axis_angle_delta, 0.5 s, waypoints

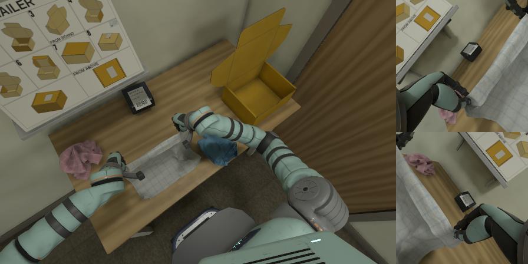R 497 -148 181, 0 0 -100, 99 17 0, 0, tips 11 33 104, 18 43 106, 3 42 105. L 499 101 181, -1 0 -100, -98 22 0, 0, tips 14 -34 104, 19 -45 106, 2 -38 104. Base. Camera 196 24 897, 32 -28 -91, -60 -80 3

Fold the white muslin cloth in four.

right position: 2.9 -0.1 -2.6; rotation: 0.14 -0.97 -0.19 0.2; thumb: 0.4 2.2 -1.0; index: -0.2 -1.5 -0.7; middle: 0.1 -0.7 -0.4
left position: 3.0 0.0 -2.6; rotation: -0.20 -0.95 0.26 0.2; thumb: 0.1 -2.0 -0.9; index: -0.3 1.6 -0.7; middle: 0.1 0.5 -0.3
base: 0.0 0.0 0.0
